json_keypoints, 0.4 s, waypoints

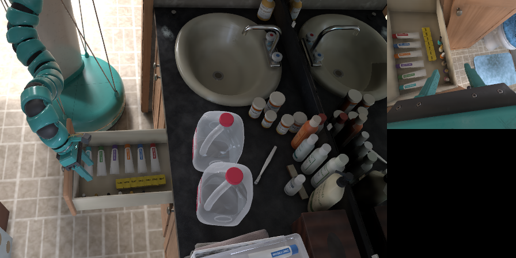R 698 -491 249, 56 12 -82, 66 -66 35, 60. Camera 1177 -781 1444, -22 47 -85, 78 61 13
{"arm": {"points": [631.0, -505.8, 348.0, 671.1, -464.7, 235.3, 724.1, -517.9, 263.3]}}

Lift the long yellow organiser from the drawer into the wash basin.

{"arm": {"points": [695.0, -439.8, 334.1, 728.9, -389.0, 223.3, 783.6, -443.8, 244.0]}}
